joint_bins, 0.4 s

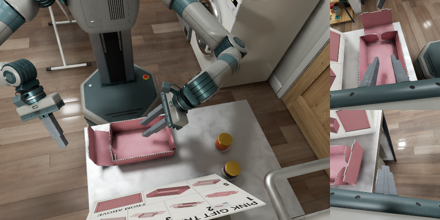R joints 59 52 -53 127 -127 80 74, 636 -224 62, 60 24 -76, -6 -94 -34, 0. L joints 71 32 -57 90 -81 82 -40, 657 59 95, -3 -64 -77, -100 5 0, 35. Torso joints 545. Base. Camera 1028 -6 804, -51 18 -84, 24 97 6

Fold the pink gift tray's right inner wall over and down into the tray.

134 125 126 125 133 126 127 80 113 126 122 133 117 115 125 0 127 128 128 128
